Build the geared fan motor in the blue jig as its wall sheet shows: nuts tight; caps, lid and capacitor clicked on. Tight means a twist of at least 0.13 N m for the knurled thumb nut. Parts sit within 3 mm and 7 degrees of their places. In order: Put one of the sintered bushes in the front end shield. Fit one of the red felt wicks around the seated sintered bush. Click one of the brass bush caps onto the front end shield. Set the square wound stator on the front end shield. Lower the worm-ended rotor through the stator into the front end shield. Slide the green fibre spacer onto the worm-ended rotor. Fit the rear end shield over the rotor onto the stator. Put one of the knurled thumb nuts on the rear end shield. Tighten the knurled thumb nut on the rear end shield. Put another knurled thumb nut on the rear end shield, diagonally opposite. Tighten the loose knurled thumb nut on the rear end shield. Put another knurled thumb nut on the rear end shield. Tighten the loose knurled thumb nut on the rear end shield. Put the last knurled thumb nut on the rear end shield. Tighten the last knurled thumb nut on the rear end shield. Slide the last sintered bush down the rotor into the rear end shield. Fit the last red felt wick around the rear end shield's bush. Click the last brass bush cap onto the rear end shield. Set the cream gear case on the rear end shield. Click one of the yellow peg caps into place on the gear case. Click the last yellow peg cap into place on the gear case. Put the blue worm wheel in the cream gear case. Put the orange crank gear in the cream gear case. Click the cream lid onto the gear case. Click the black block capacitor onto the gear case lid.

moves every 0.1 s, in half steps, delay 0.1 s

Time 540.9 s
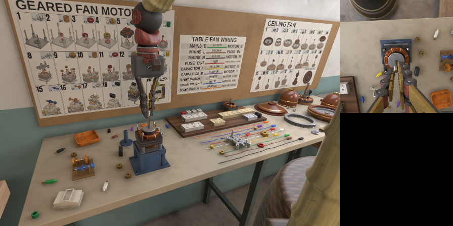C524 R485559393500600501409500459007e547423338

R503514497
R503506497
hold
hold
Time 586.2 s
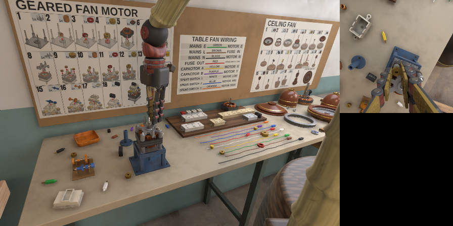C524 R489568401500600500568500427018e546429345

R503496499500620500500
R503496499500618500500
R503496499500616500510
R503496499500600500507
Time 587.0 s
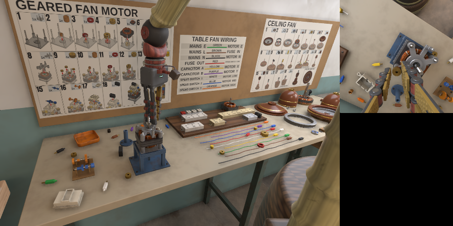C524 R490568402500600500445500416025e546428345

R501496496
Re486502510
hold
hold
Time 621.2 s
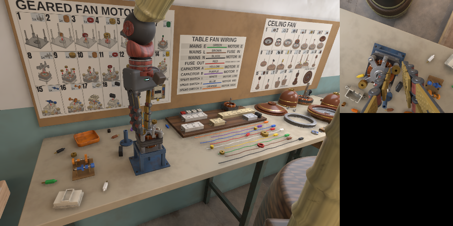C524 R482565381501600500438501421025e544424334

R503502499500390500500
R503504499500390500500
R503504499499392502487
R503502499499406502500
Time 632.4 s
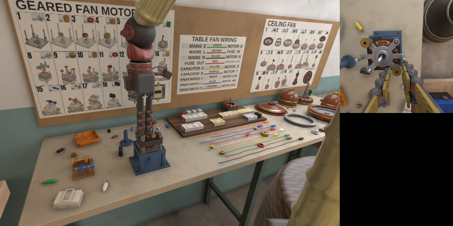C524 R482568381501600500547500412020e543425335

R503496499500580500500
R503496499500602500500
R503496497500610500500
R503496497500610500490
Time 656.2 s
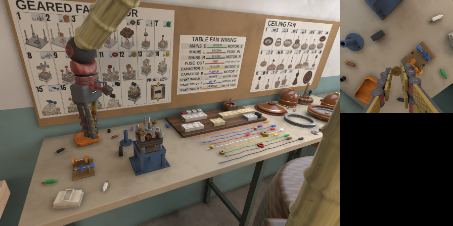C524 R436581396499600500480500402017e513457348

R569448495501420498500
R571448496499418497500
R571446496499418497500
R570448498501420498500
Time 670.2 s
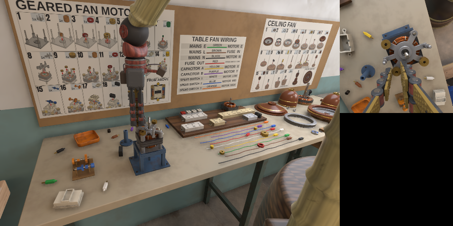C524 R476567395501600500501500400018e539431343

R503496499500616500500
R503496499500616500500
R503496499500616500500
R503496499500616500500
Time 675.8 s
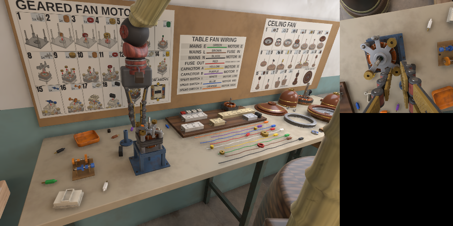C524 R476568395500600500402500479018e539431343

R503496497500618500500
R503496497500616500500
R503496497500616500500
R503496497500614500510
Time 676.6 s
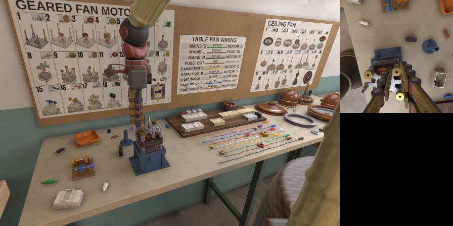C524 R476568395500600500471500596018e539431343

hold
hold
hold
hold
R503496497500472500500
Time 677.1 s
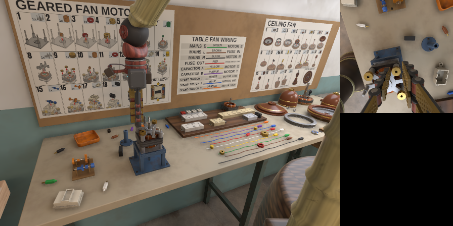C524 R476568395500600500474500597025e539431343

R503496497500440500500
R501492496500412500500
R501488498500394500500
R501486498500386500500
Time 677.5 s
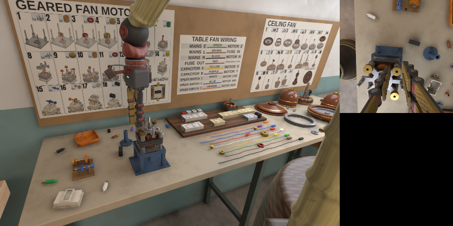C524 R476567395501600500440500580025e539430343

R503488499500384500500
R503492499500384500500
R503496499500384500500
R501496498500384500500
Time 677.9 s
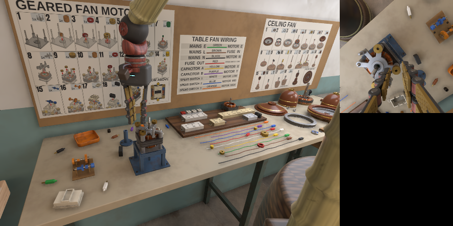C524 R476566395500600500401500510025e539430342

R501496498500384500500
R503496499500384500500
R503496499500384500500
R503496499500384500500
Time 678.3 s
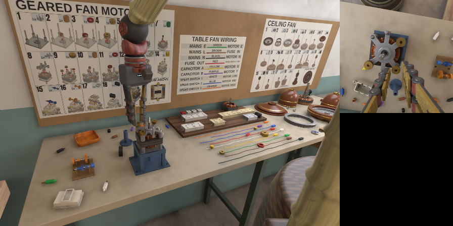C524 R475566395500600500426500433025e539430342

R501496498500382500500
R501496498500382500500
R501496498500384500500
R503498497500384500500
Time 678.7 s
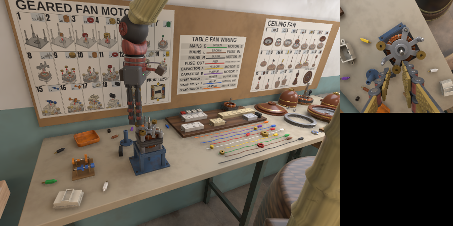C524 R475566395501600500502500400025e539430343

R503502497500384500500
R503504497499384502500
R503504499499386502487
R503502499502402501500
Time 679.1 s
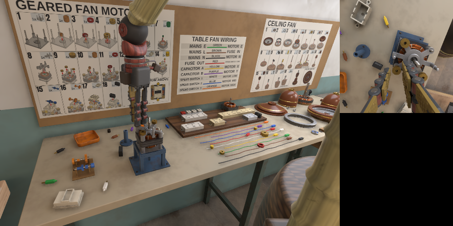C524 R475567395501600500575499434025e539430343

R503500497502428501500
R503498497500484500500
R503496499500542500500
R503496499500584500500
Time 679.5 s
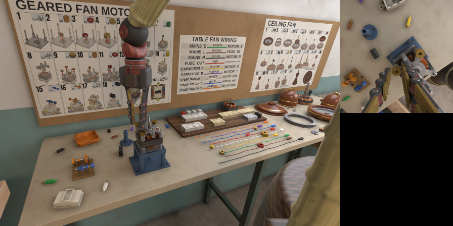C524 R476568395500600500597500477019e539431343

R503496499500606500500
R503496499500616500500
R503496499500616500490
R503496499500616500500
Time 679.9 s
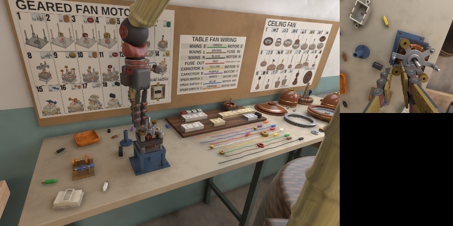C524 R475568395500600500559500419018e539431343

R503496499500616500500
R503496497500616500500
R503496497500616500500
R503496497500618500500
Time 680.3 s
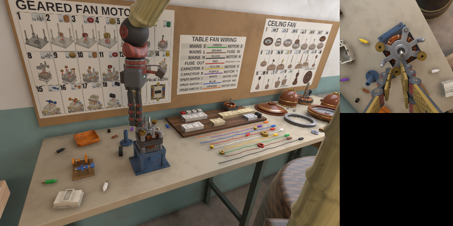C524 R476568395500600500480500402018e539431343

R503496497500618500500
R503496497500616500500
R503496497500616500500
R503496497500616500500
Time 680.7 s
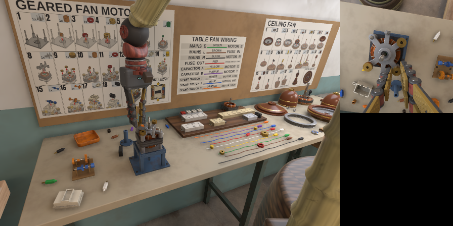C524 R476568395500600500413500450018e539431343

R503496497500616500500
R503496497500616500500
R503496497500618500500
R503496497500618500500
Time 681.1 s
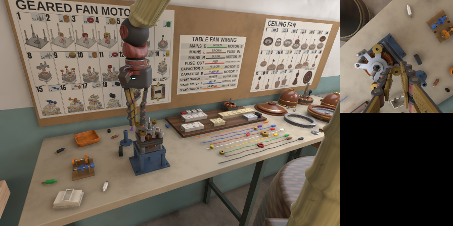C524 R476568395500600500405500531018e539431343

R503496497500614500510
R501496496500596500507
R501496496500576500500
R503496497500544500500
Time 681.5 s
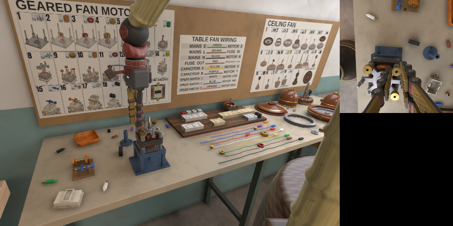C524 R476568395500600500455500590018e539431343

hold
R501496498
hold
hold
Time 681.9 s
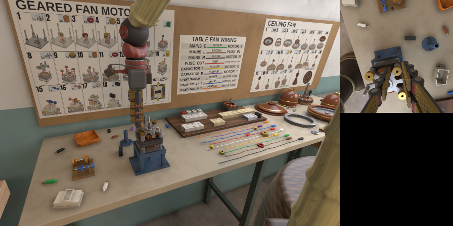C524 R476568394501600500474500596025e539431343

hold
R503496499500472500500
R503496499500442500500
R503492499499412502500
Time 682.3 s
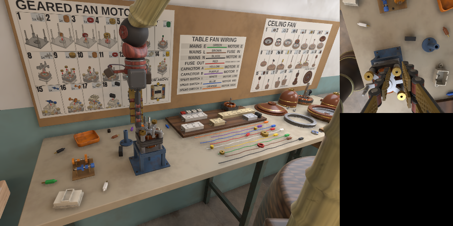C524 R476568395501600500467500594025e539431343

R503488499499394502500
R503486499500386500500
R501488498500384500500
R501492498500384500500
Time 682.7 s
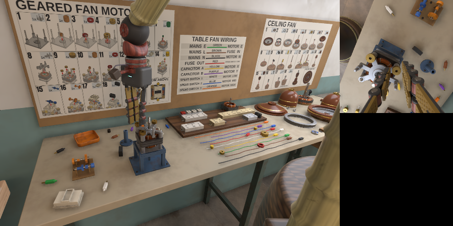C524 R476566395500600500413500550025e539430342

R503496499500384500500
R503496499500384500500
R503496499500384500500
R503496499500384500500
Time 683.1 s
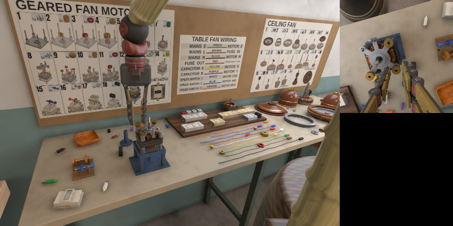C524 R476566395500600500405500469025e539430342

R501496498500382500500
R501496498500382500500
R501496498501384503500
R503498497501384503500
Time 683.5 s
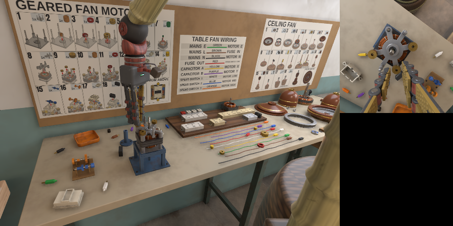C524 R475566395501600500461500408025e539430343

R503496497500384500500
R503498497500384500500
R501500498500384500500
R503504499500384500500
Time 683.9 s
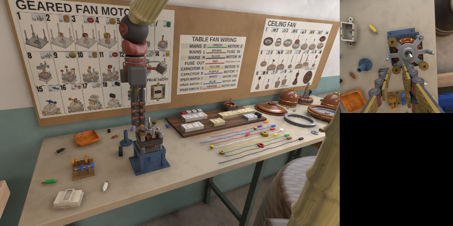C524 R475566395500600500542500409025e539430343

R503504499502386501487
R503504497501402503500
R503500497500428500500
R503498499500484500500
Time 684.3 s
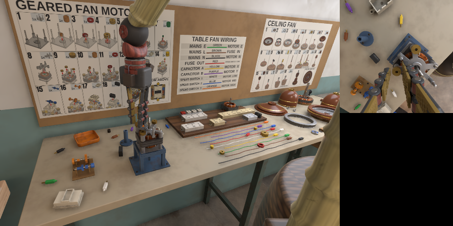C524 R475568395500600500594500466025e539431343

R501496498500540500500
R503496499500584500500
R503496499500606500500
R503496499500616500500
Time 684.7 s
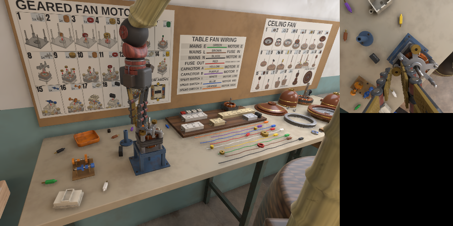C524 R476568395501600500587499450019e539431343

R503496499500618500500
R503496499500616500490
R503496497500616500500
R503496497500616500500
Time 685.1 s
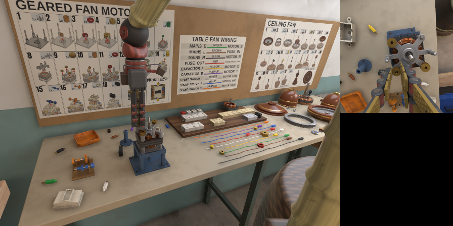C524 R476568395500600500521500402018e539431343

R503496497500616500500
R503496497500616500500
R503496497500618500500
R503496497500618500500
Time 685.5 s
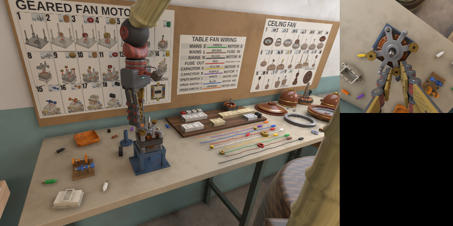C524 R476568395500600500442500419017e539431343

R503496497500616500500
R503496497500616500500
R503496497500616500500
R503496497498616499500
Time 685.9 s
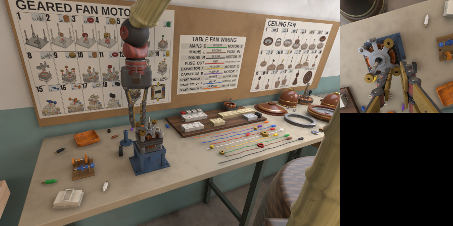C524 R476568395500600500401500490017e539431343

R503496497498616499500
R503496497500618500500
R503496497500614500510
R501496496500598500507
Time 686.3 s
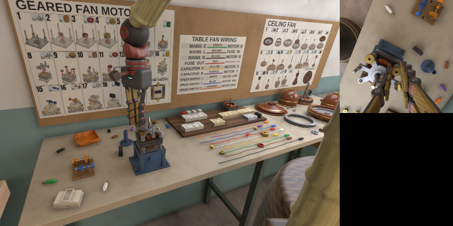C524 R476568395500600500426500568017e539431343

R501496496500576500500
R503496499501544498500
R503496499
hold
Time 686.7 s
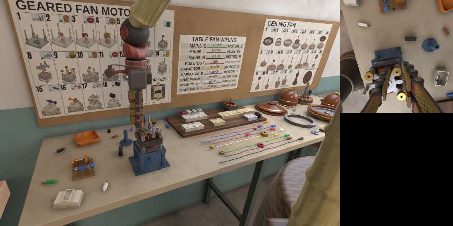C524 R476568395500600500473500596024e539431343

hold
hold
hold
R501494498499472502500
R501494498499442502500
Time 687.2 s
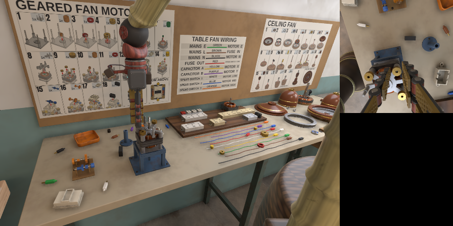C524 R476568395501600500474500596024e539431343

R503490499500414500500
R503488499502398501500
R501488498500388500500
R501490498500386500500
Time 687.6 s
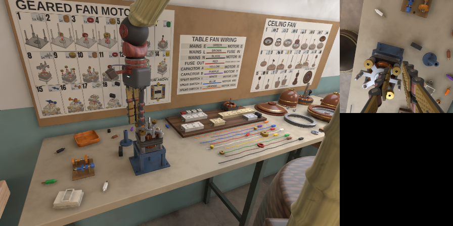C524 R476567395500600500427500568024e539430343

R501492498500386500500
R503494499500386500500
R503496499500386500500
R503498499500386500500
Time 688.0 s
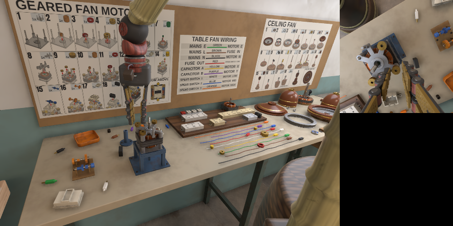C524 R475566395501600500400501492024e539430342

R503498499500386500500
R503500499500386500500
R503502499499386502500
R503506497500390500476
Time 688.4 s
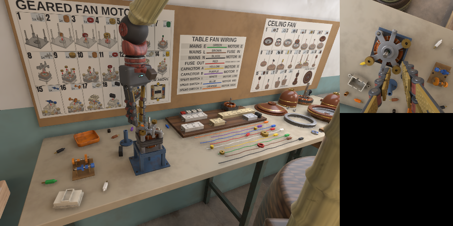C524 R475566395501600500438500421024e539430343

R503504497500404500500
R503500499500430500500
R503498499502484501500
R503498499502540501500
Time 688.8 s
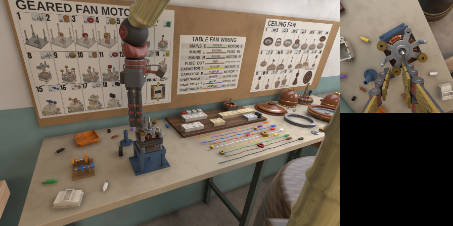C524 R476568395501600500501500400024e539431343

R503496497500582500500
R503496497500604500500
R503496497500612500500
R503496497500614500500
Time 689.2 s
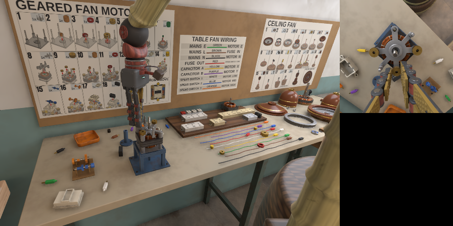C524 R476568395501600500455500411018e539431343

R503496497500614500500
R503496497500614500500
R503496497500616500500
R503496497500616500500
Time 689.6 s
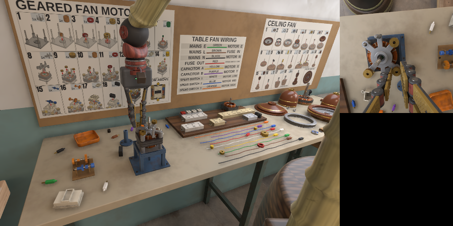C524 R476568395501600500404500472018e539431343

R503496497500616500500
R503496499500616500500
R503496499500616500500
R505496497500612500500
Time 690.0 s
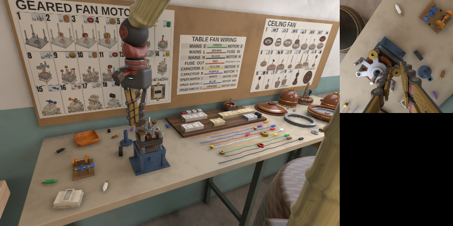C524 R475568395500600500414500551018e539431343

R503496497500596500500
R505496497501576498500
R503496497500544500500
R503496497500518500500
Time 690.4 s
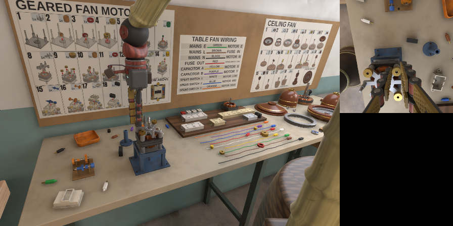C524 R476568395500600500466500594018e539431343

hold
hold
R503496497500500500510
R503496497500500500507
hold
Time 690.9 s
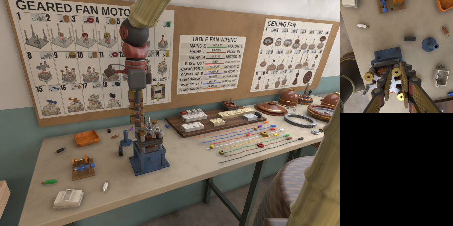C524 R475568395500600500473500596017e539431343

hold
hold
hold
hold
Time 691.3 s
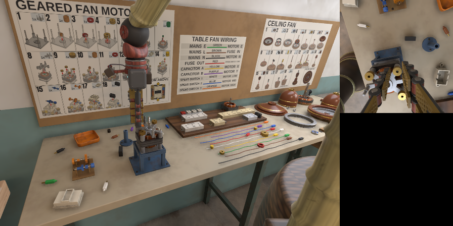C524 R476568395500600500474500596025e539431343

hold
hold
R503484497
R503468497
R503446499
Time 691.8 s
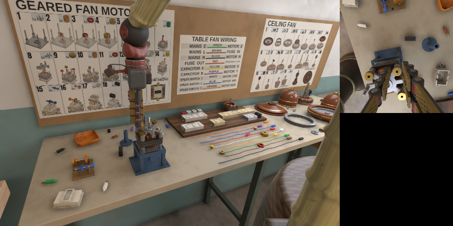C524 R476567395500600500473500596025e539431343

R507434498500500500509
R520434502
R545448504500498500500
R575478510500496500500
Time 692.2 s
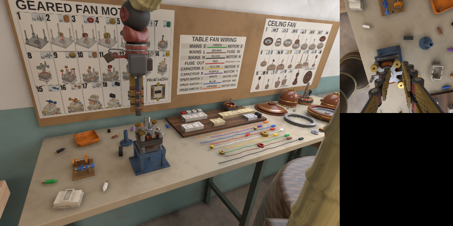C524 R477556395500600500474500596025e544425339

R599508513500494500500
R611538513
R611552515501494498500
R609560514501494498500
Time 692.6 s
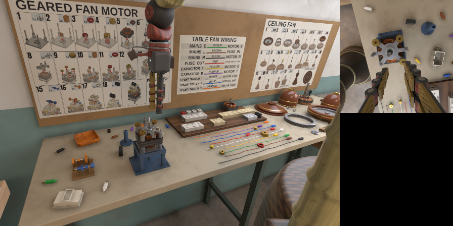C524 R496556398499600500471500596034e554421339

R607562514501494498500
R608564512501494498500
R608564512503494499500
R607562514503496499500
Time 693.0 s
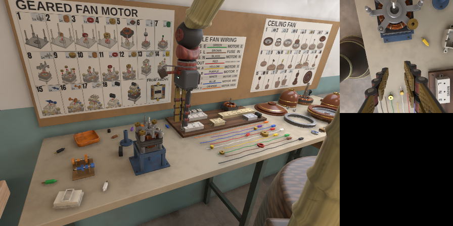C524 R518570401500600499466501594034e560423344

R607562514503496499500
R606564516501494498500
R607564514501494498500
R601564514503494499500
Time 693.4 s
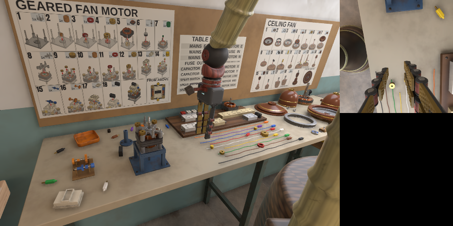C524 R540584404500600499463500593034e567427352

R589558512
R563546508503498499500
R537530504
R515514501501498498500
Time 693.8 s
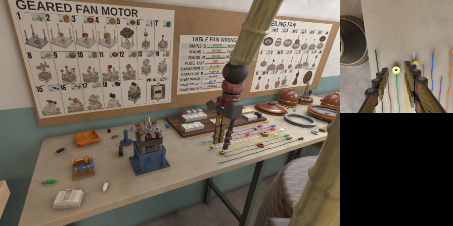C524 R558597407499600500460500592034e573434361

hold
hold
hold
hold
